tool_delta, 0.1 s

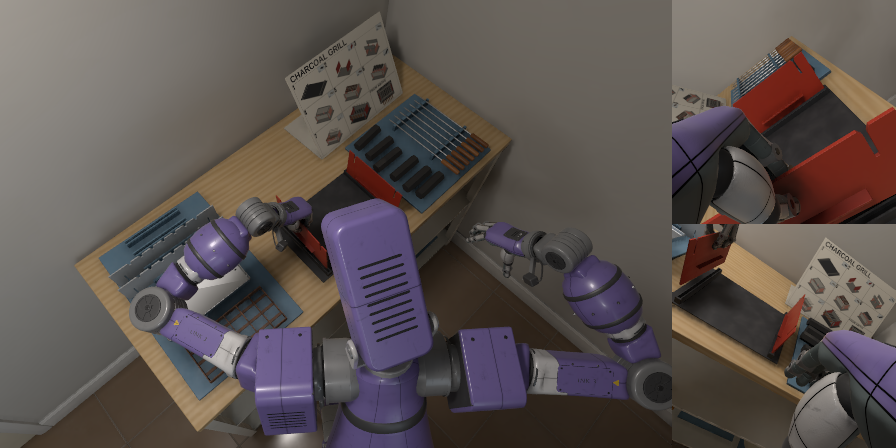R 381 970 417, 0 100 0, -62 0 79, 96, tips 15 -12 123, 21 106 124, 4 106 125, -13 107 122. L -80 1065 540, 2 100 6, -72 5 -69, 0, tips 15 -39 124, 24 -51 125, 6 -53 125, -10 -43 56. Base. Camera 1222, 1 89 46, 100 -1 0

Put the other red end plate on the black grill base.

R500500500 L502499507500493494500t504479491i497511495m499509495r500500500
